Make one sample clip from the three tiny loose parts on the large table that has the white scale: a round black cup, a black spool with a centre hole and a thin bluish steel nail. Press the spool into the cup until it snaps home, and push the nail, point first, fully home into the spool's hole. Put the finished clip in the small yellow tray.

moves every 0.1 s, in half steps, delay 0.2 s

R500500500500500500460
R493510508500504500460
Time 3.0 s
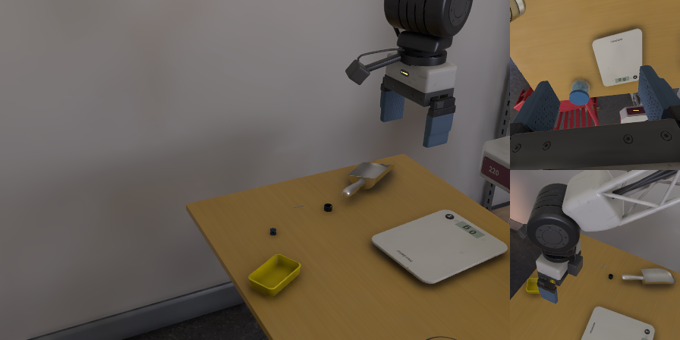C528 R560598456500600500456500590094e653467553

R481524521500510500460
R464544536500518500460
R451560549500526500460
R444570558500530500468
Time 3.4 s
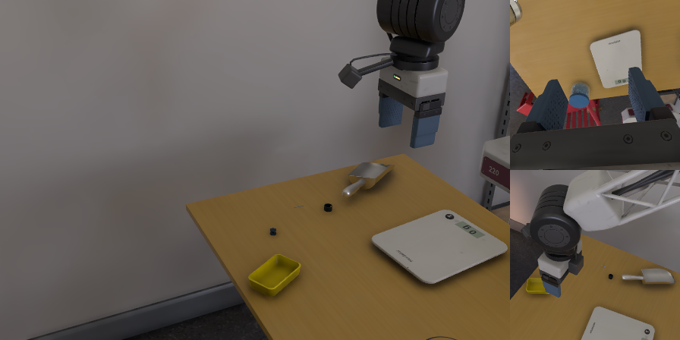C528 R557601459500600500461500592065e652468553

R444572560500532500500
R444574560500532500500
R444572560500532500500
R444572560500530502500
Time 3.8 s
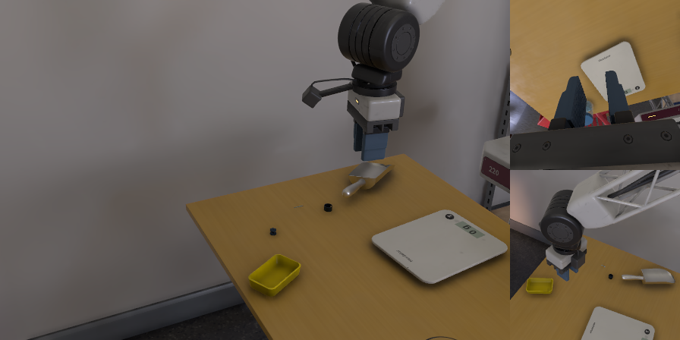C528 R545616471501600500483500599026e643472552

R444574562500530502500
R444572562500530500500
R444572560500532500500
R444572560500532500500
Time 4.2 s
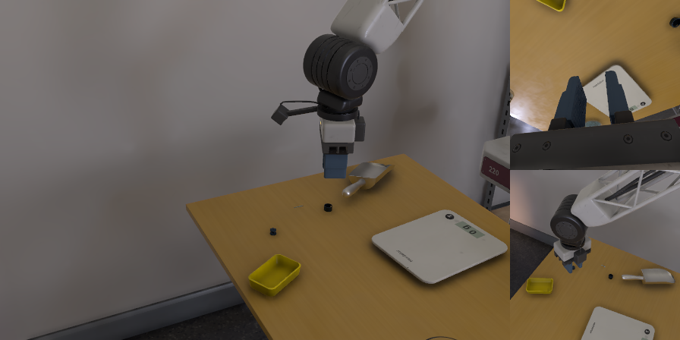C528 R533632485500600500506500600026e631478551

R444572560502530502500
R444572560502530502500
R444572560500530500500
R447568555500530500500
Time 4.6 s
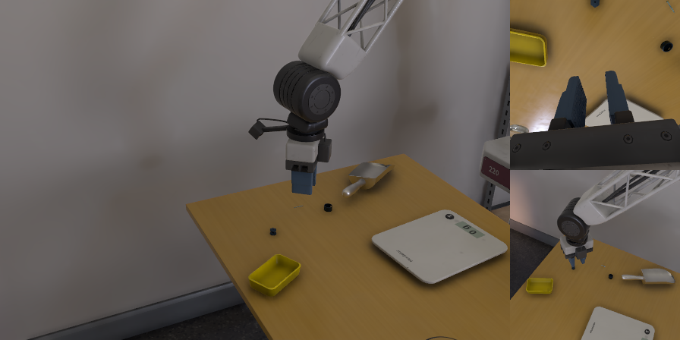C528 R521648498500600500529500596026e618485552

R455560551500530500500
R466544538500526502500
R477530523500520502500
R489514511
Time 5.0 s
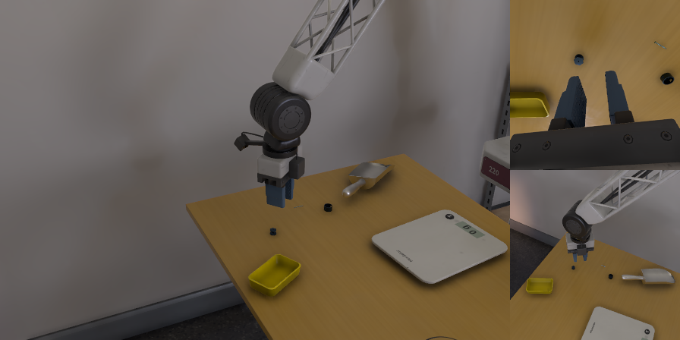C528 R510662509501600500550500586026e604494553

R496506506500504500500
hold
R500500500
hold
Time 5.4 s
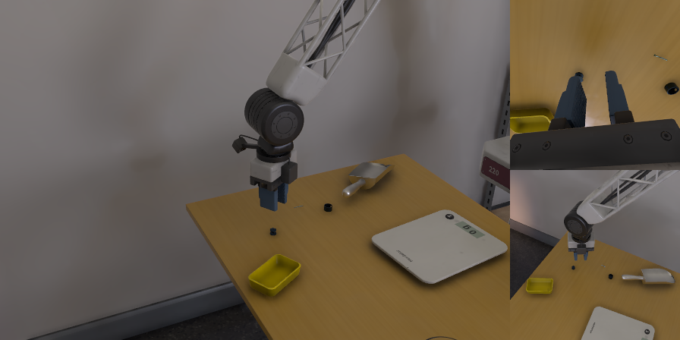C528 R508665512500600500556500583026e601496554

R499504492500498500500
R497512482500496500500
R494520472500494500500
R492526468500492500500
R492524472500492500500
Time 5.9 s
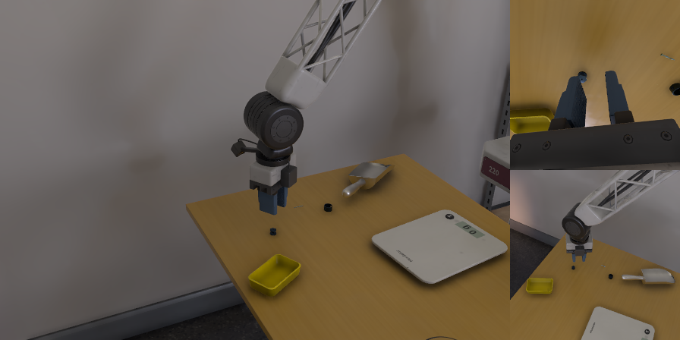C528 R507666509500600500555500584026e600497553

R495518482500494500500
R499510492
R500504498
hold
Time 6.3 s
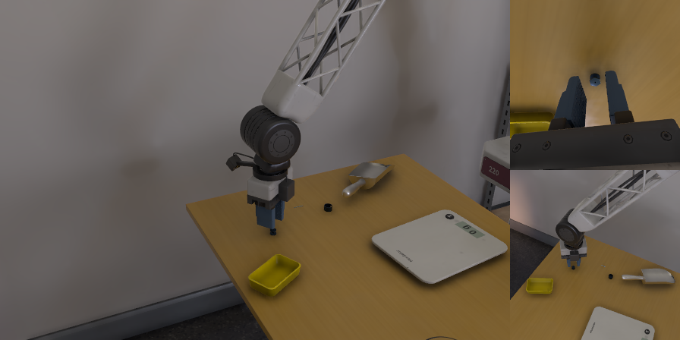C528 R506671504500600500550500586026e597501549

hold
R500500500500500500494
R500510500
R498518500
R498520500
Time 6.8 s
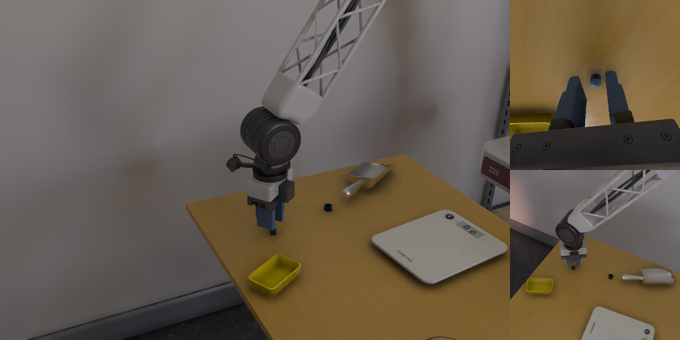C528 R506671504500600500550500586025e596502548

R498516500500502500500
R500510500
hold
hold
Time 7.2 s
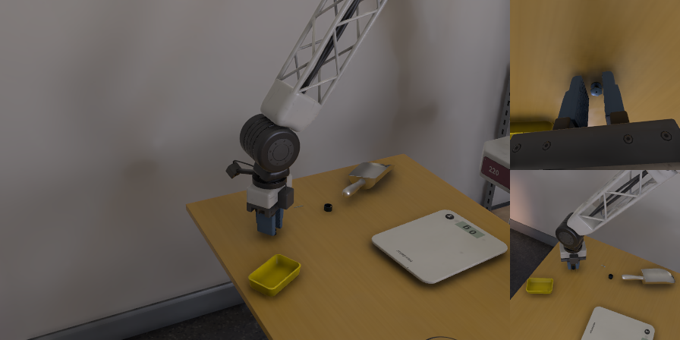C528 R506675504500600500551500586020e595504548

R500500500500500500490
hold
hold
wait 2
R500500500500500500497
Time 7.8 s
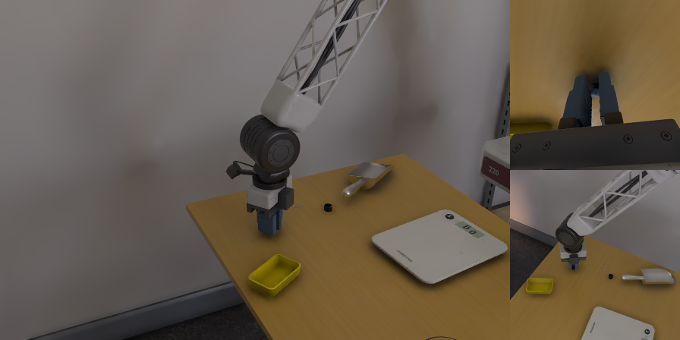C528 R506675504500600500551500586013e594504548

hold
R500500500500500500497
hold
R502490502500496500500
R506474504500488500500
R519462515500478500500
R538456532500470500500
R555462543500464500500
R561472548500462500500
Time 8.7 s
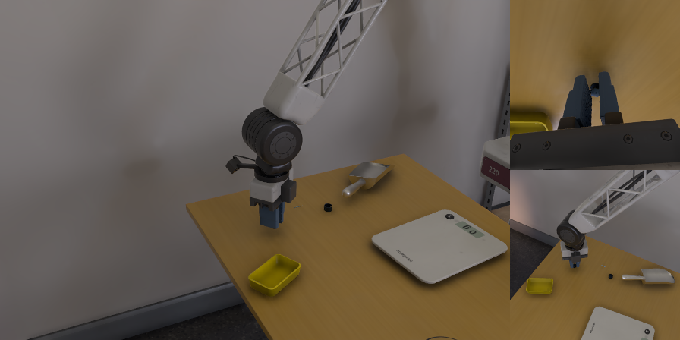C528 R508671506500600500543500590013e598501549

R565486550500462500500
R567494552500462500500
R563504548500464500500
R555508543500464500500
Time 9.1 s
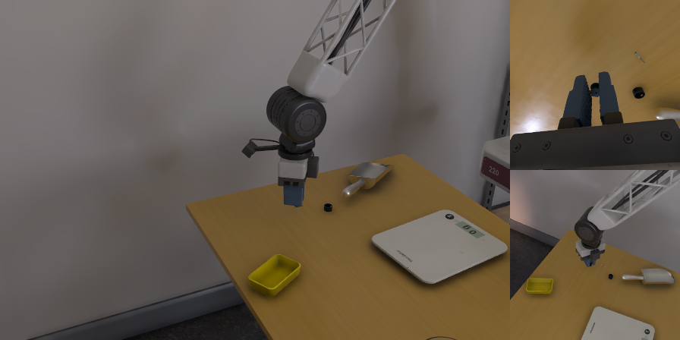C528 R520664516500600500517500599013e608491556

R542512531502468500500
R527516518502476498500
R512512507500486498500
hold
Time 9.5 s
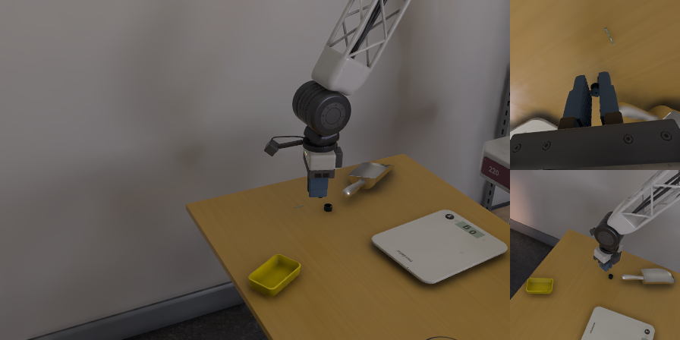C528 R532666525499600500490500600013e614487561

hold
hold
R508510501
R514520501
R512522501
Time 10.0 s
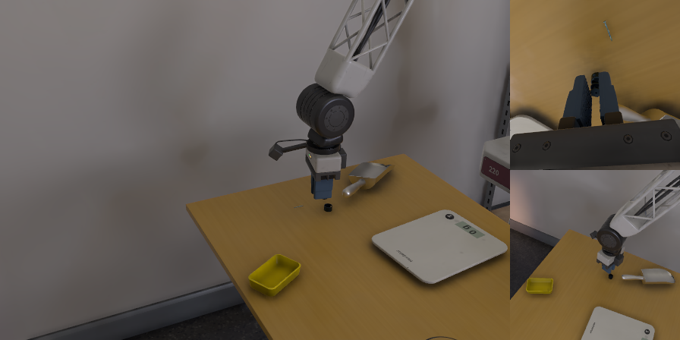C528 R534668526500600500484500599013e614488561

R506518502
R504510502
hold
hold
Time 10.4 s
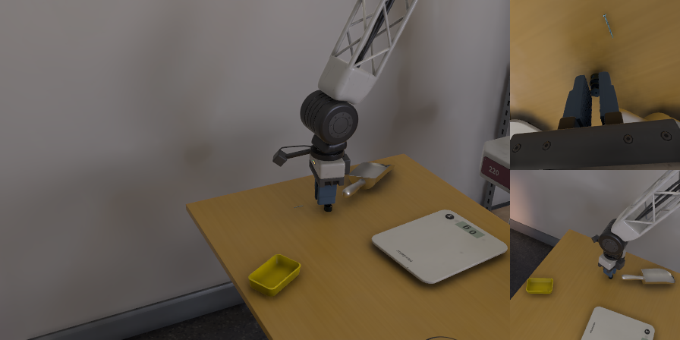C528 R536672526500600500484500599013e613489560

hold
R500504500
R500508500
R500510500
R500512500
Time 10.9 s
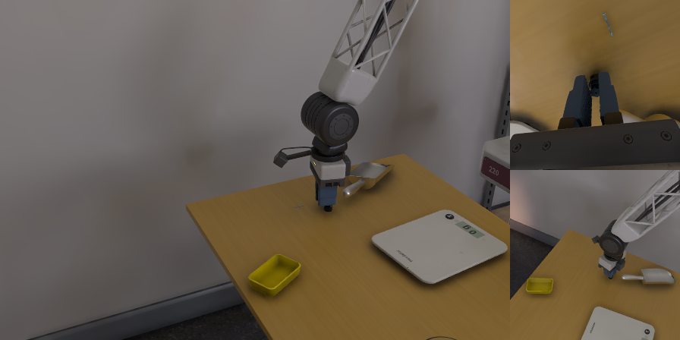C528 R537672526500600500484500599013e612490560

R500510500
R500506500
hold
hold
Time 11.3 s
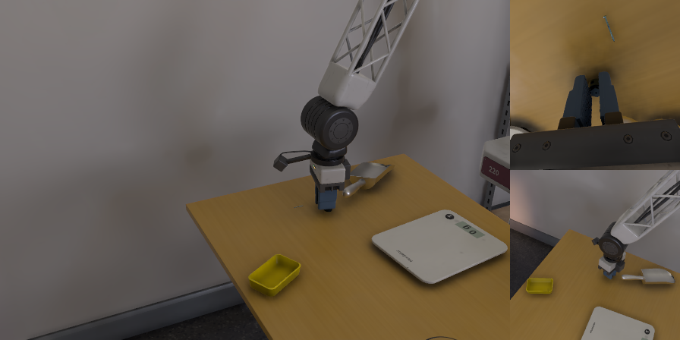C528 R537675526500600500484500599013e611491559

hold
R500500500500500500505
hold
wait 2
R500498500
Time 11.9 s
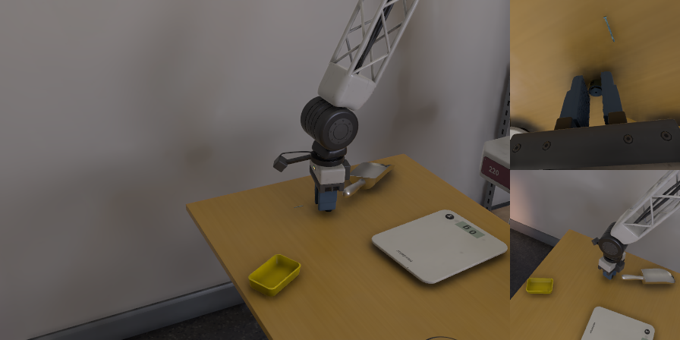C528 R536675526500600500484500599018e611491559

R502494498
R502492496
R501494488
R503498480
R501504484
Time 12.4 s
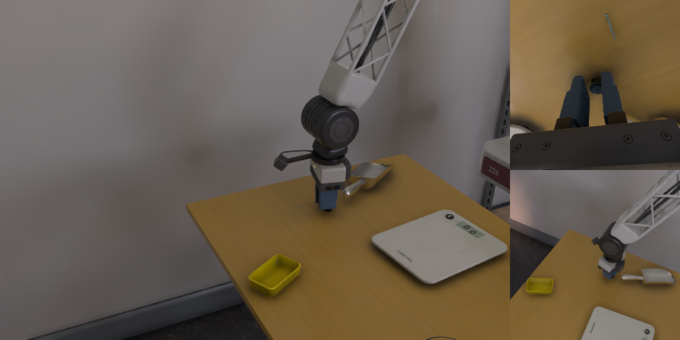C528 R537674526500600500484500599018e611490559

R500508494
R500510500
R500510500
R500512500
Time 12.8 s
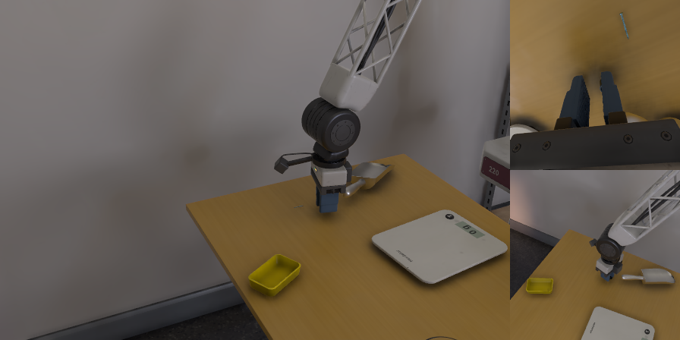C528 R537674523500600500484500599018e611491558

R500514500
hold
hold
R500506500
R498494500
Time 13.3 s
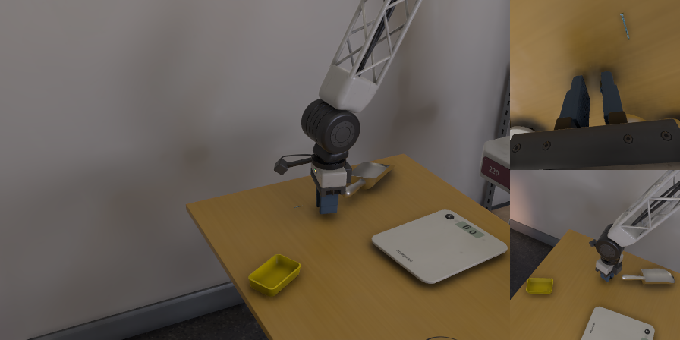C528 R537675523501600500484500599018e611491557

R490478503
R474466508
R443476518
R417492523
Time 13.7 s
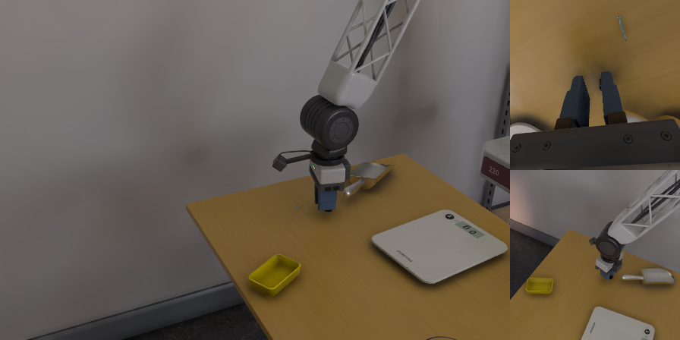C528 R535672523500600500484500599018e612490558

R415512523
R427524521
R455528513
R476522507
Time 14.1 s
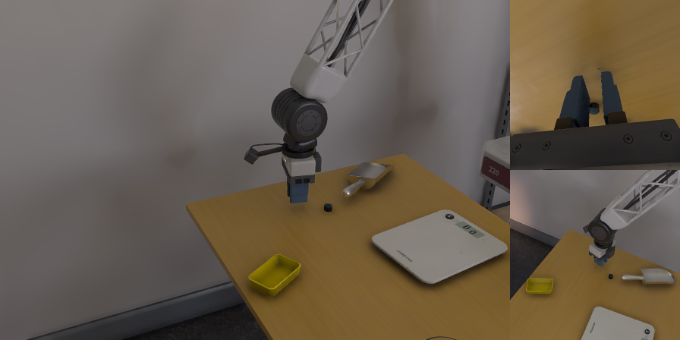C528 R519671528501600500484500599018e605493561

R492512502
hold
R500500500
R500500500
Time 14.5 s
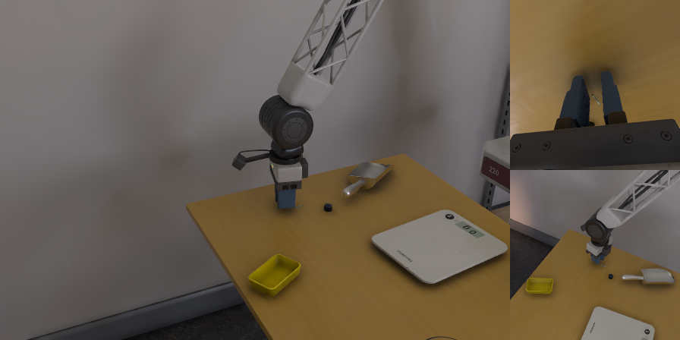C528 R514675529500600500484500599018e599498561

hold
R502496500502498494500
R504492500503494484500
R508490501504492474500
R512490501506492468500
R514488501508490465500
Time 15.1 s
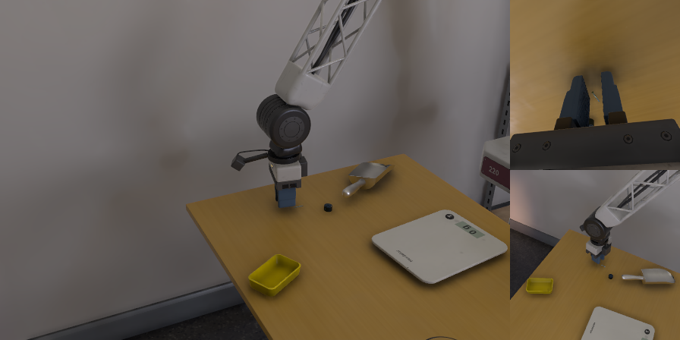C528 R515674529506600501482500598018e598498561

R516494501510490465500
R514494501510490465500
R514496501510490463500
R514498499510490465500
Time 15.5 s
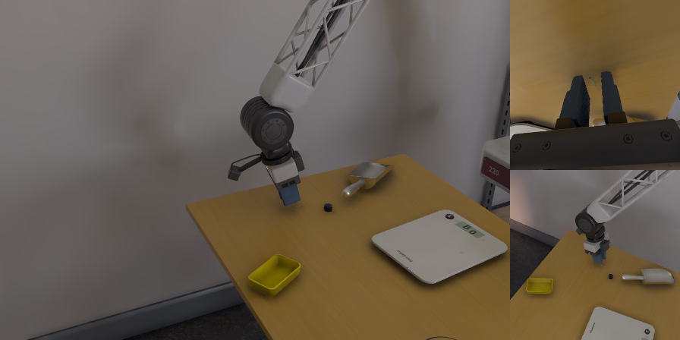C528 R518672530530595508475500597018e593501559

R512500499512490465500
R512502499512490465500
R510504501512490465500
R508506501514490467500
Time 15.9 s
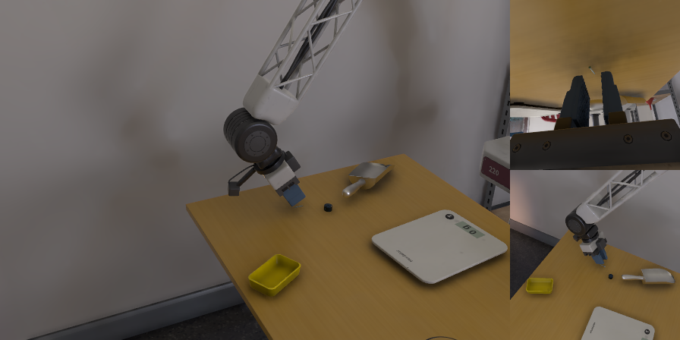C528 R521672530552583518468500595018e586507555

R502506500514492469500
R500506500510494475500
R500504500507494482500
hold
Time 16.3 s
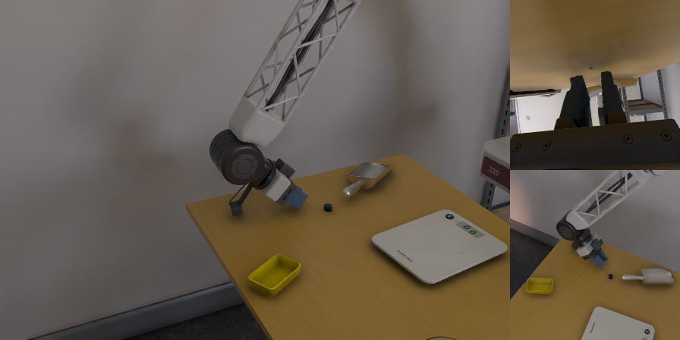C528 R523673530569566529461500592018e578517551

R500500500502500498500
hold
hold
R502504500
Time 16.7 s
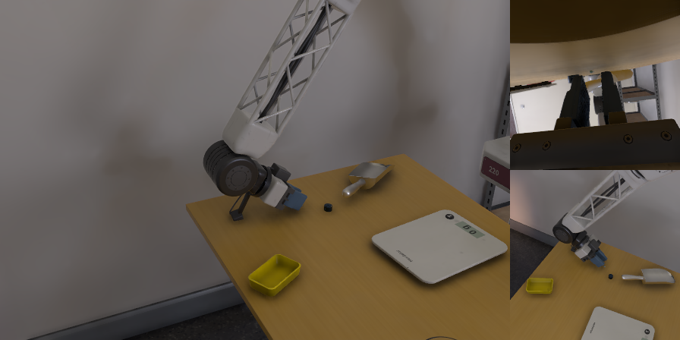C528 R522673530574559533459500591018e575520549

R502506500498500502500
R500504500498500504500
hold
hold
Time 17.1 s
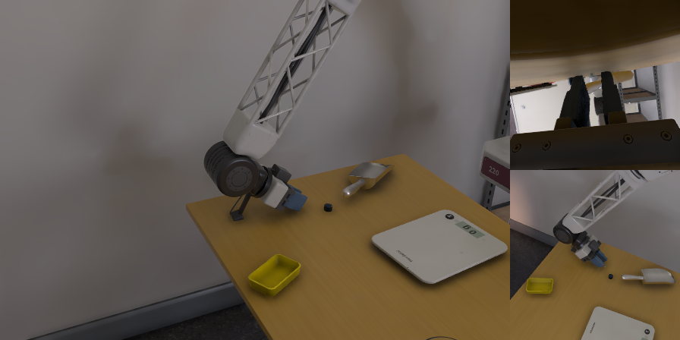C528 R523674530573560532459500591018e575520549

hold
R500500500500500500497
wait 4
R502500500500500500496
hold
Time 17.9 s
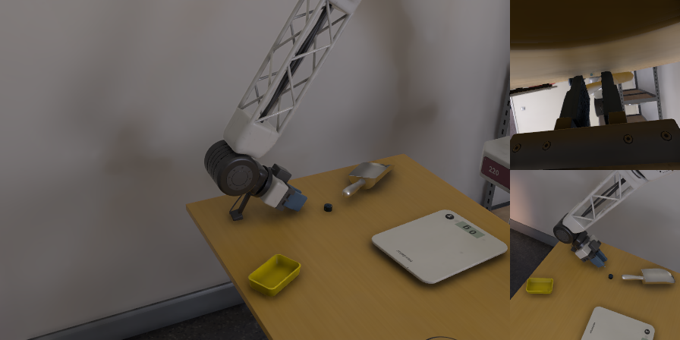C528 R522674530573561532459500591015e575520549

R500500500500500500497
hold
R500500500500500500497
hold
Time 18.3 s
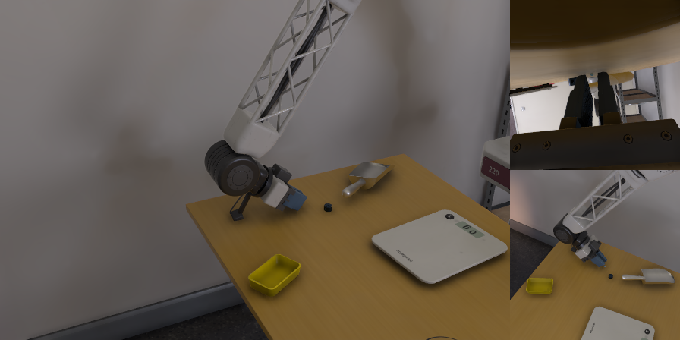C528 R523674530573561532459500591011e575520549

R500500500500500500497
hold
hold
hold
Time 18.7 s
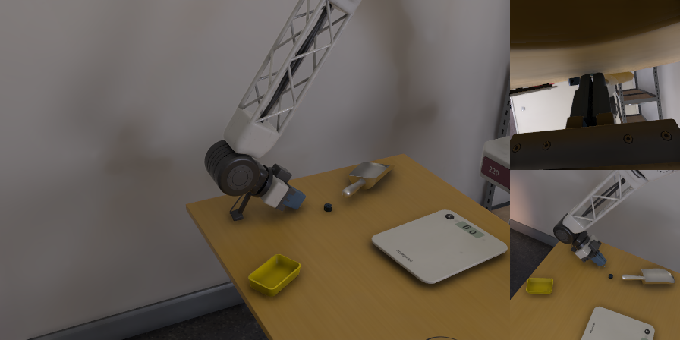C528 R523674530573561532459500591002e575520549

hold
R500494500
R500486500500498500500
R500486500498494504500
R502492498495488510500
R504492498491480517500
R504488500487474521500
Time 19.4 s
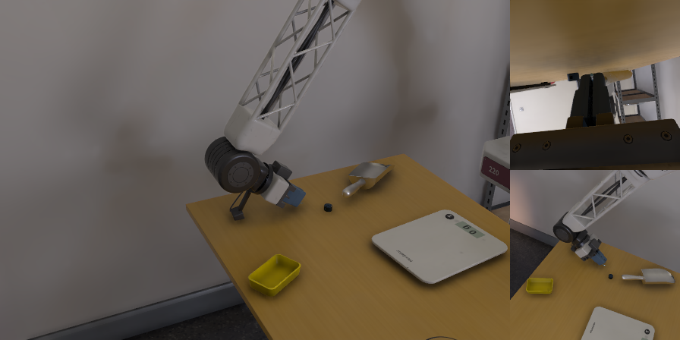C528 R523672530571562533458500591002e577518549

R504484500485472521500
R506486500485472521500
R506486500483470521500
R506486500483470519500
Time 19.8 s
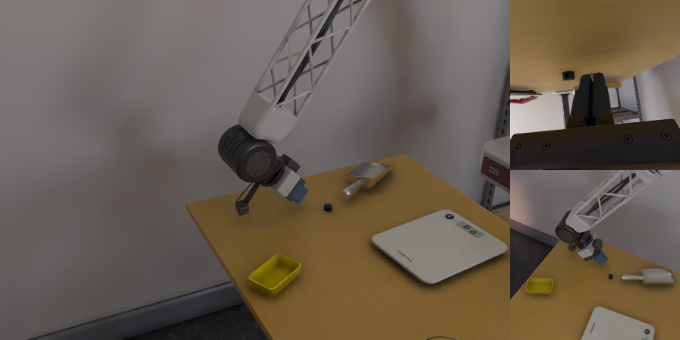C528 R524669530556574539442501582002e585510549

R506488500481472519500
R506488502481472517500
R506488502479472517500
R506490500479472515500e537460518
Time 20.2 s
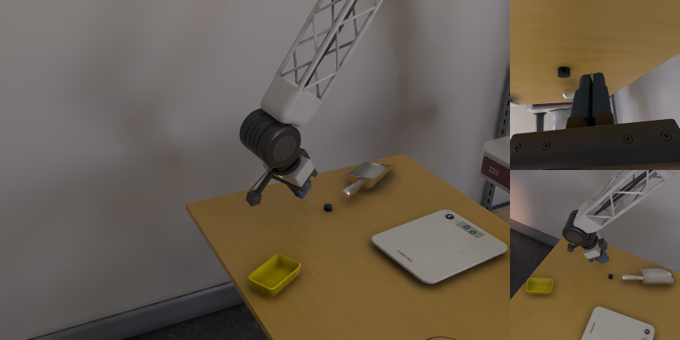C528 R525667530535585538426500567002e595501551

R508490499479472513500
R510490499477472513500
R510490499477472511500
R508494499477472509500
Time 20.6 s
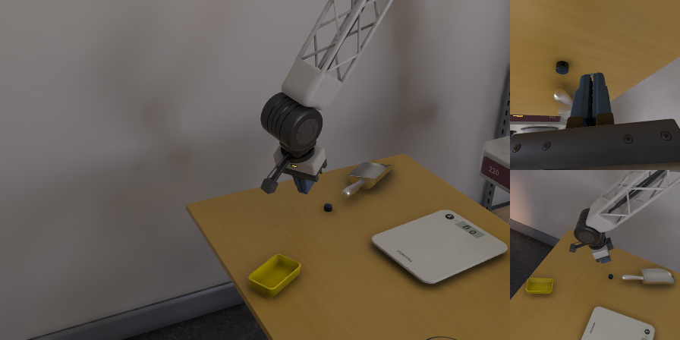C528 R526664530517594530413500550002e604493554

R510498499475472510500
R510498497474472508500
R510500497474470506500
R508504499474470506500
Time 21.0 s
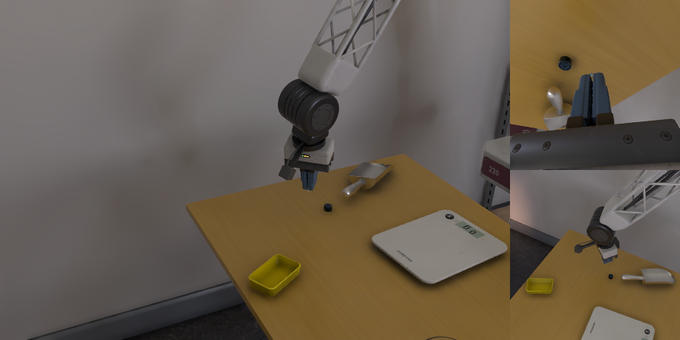C528 R528663529505599514405500530002e611488560

R508506499474472504500
R506508500474472502500
R504510500474472500500
R504510502474472500500
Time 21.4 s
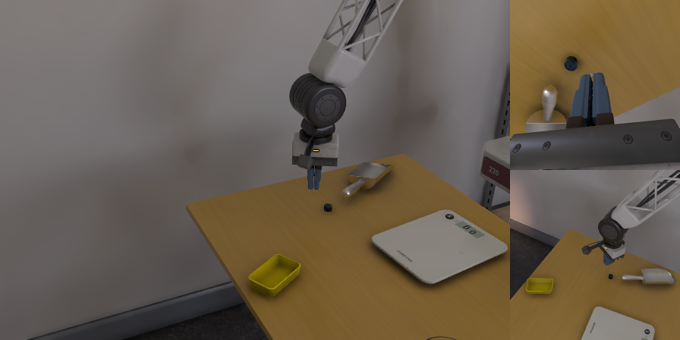C528 R530664529500600496400500509002e614485564

R502510502474472498500
R498508502474472498500
R498506500480478497500
R500504500486484497500
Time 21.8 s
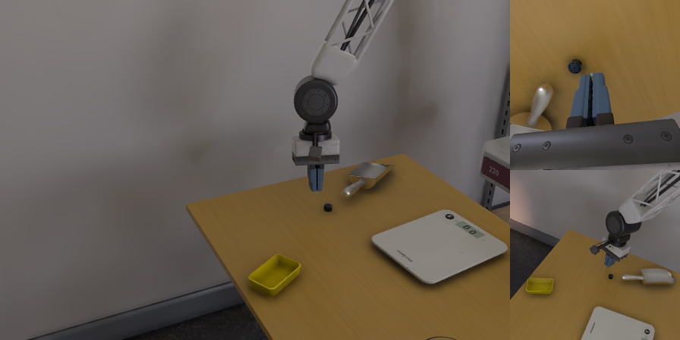C528 R531666529503597477401500488002e612487569

hold
hold
R500500500
hold
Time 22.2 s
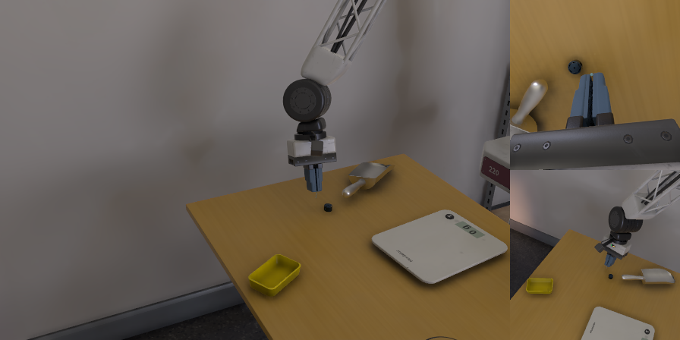C528 R531667529508594467403500476002e610490571

R502502500498500500500
R512504499492500499500
R522508501486500495500
R526512502476500494500
R528518502469500492500
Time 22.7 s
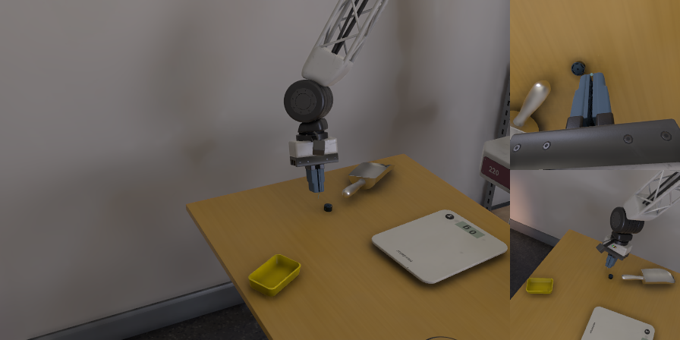C528 R533667529509592463403500476002e610490572

R518516503472500494500
R510512501480500495500
hold
hold
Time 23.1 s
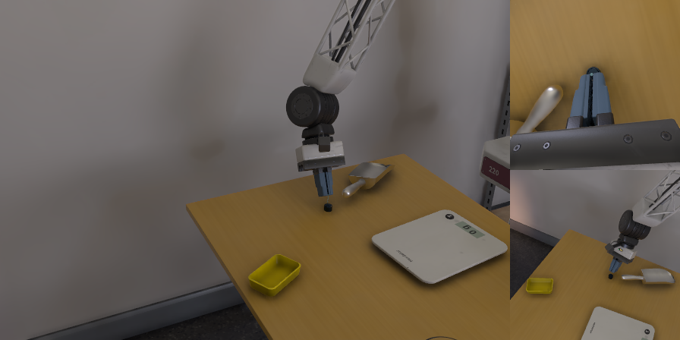C528 R537671530513583446403500476002e608494575

hold
hold
R500504500
R500506500
R500506500
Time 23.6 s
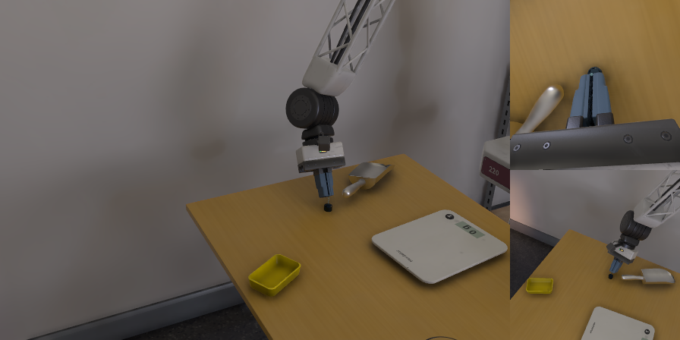C528 R537671530514582444403500476002e608495576

R500504500
hold
hold
hold
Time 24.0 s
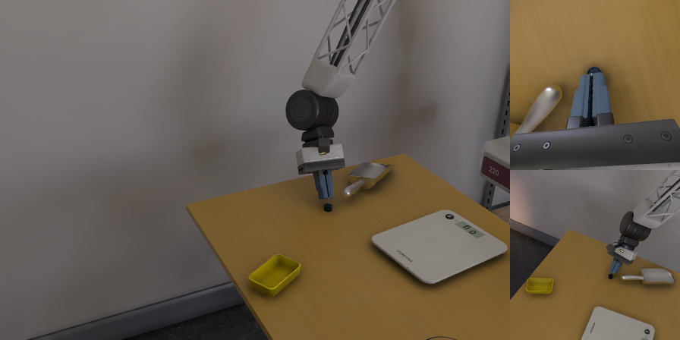C528 R537672530514582444403500476002e607496576

R500504500
R500508500
hold
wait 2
R500500500500500500508
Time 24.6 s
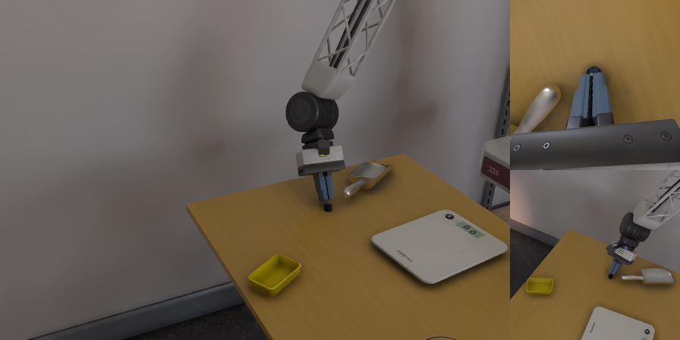C528 R537673530514582444403500476002e606497576

hold
hold
hold
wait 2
R500498500506500502500
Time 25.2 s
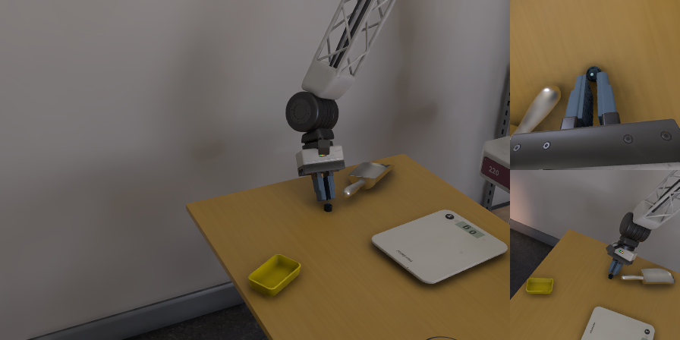C528 R537673530514582444403500476009e606497576

R502494498518500505500
R502490496529500508500
R500488494535500508500
R502488494535500508500
R508490494535500510500
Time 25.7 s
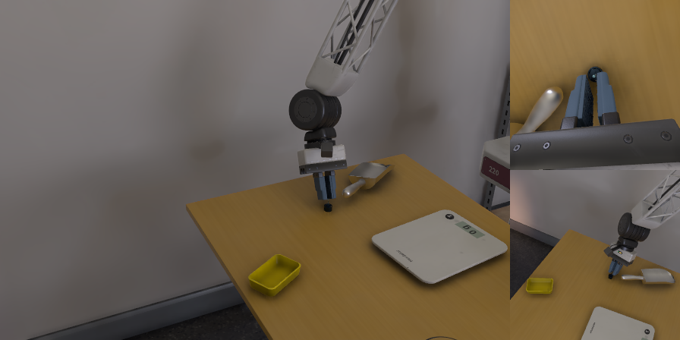C528 R538672529511588454403500476009e609494573

R510492493535500510500
R509496491535500508500
R509498491533500508500
R507500492529500508500
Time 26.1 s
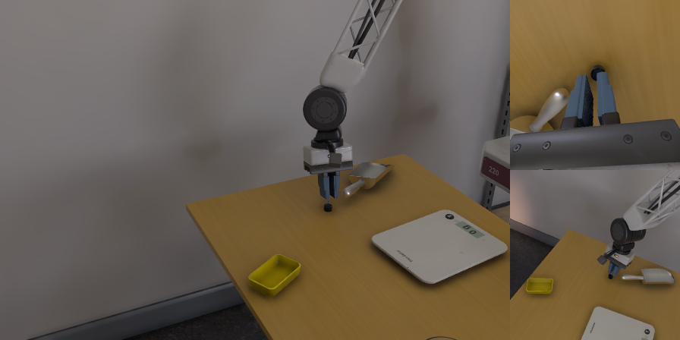C528 R539670528505598478403500476009e613488567

R506504496520500505500
R500506498510500501500
R500508500
R500510500
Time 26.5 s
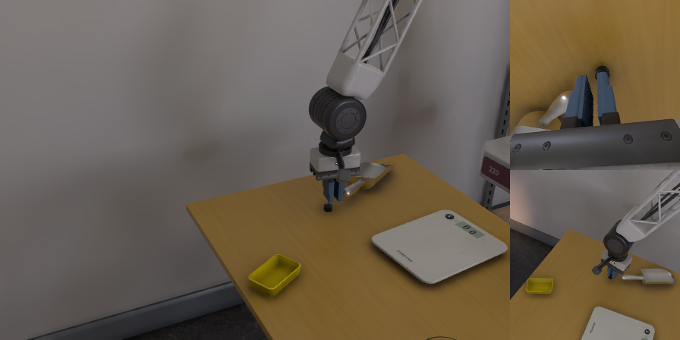C528 R541670527500600499403500476009e615486561

R500512500
R502514502
R502514502
hold
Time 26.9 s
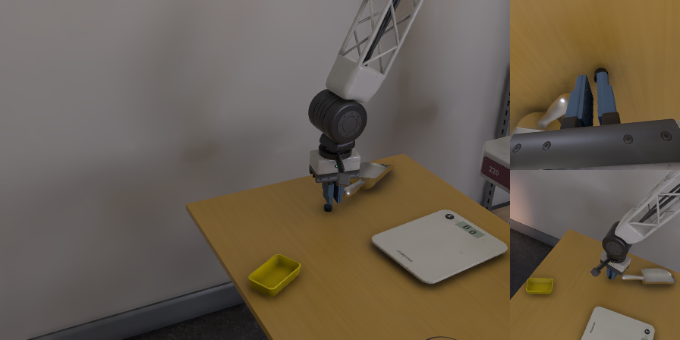C528 R540671526500600500403500476009e614487560

hold
hold
R502504502
R502496500
